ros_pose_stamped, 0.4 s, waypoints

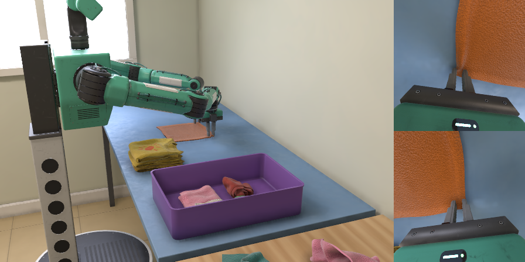R 648 91 16, 0 0 -100, 100 -1 0, 14. L 650 306 16, 0 0 -100, -100 0 0, 14. Base. Camera -58 -1732 740, 31 89 -34, 94 -33 -2
right_pose: {position: {x: 0.6478, y: 0.0914, z: 0.0157}, orientation: {x: -0.709, y: -0.705, z: -0.001, w: 0.001}}
right_gripper: {position: 0.0145}
left_pose: {position: {x: 0.6498, y: 0.3057, z: 0.0156}, orientation: {x: 0.706, y: -0.709, z: 0.001, w: 0.000}}
left_gripper: {position: 0.0139}
base: {forward: 0.0000, left: 0.0000, turn_left: 0.000}

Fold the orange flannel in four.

right_pose: {position: {x: 0.6414, y: 0.0915, z: 0.0117}, orientation: {x: -0.708, y: -0.706, z: 0.002, w: 0.001}}
right_gripper: {position: 0.0051}
left_pose: {position: {x: 0.6435, y: 0.3059, z: 0.0116}, orientation: {x: 0.706, y: -0.709, z: -0.002, w: 0.001}}
left_gripper: {position: 0.0059}
base: {forward: 0.0000, left: -0.0001, turn_left: 0.000}
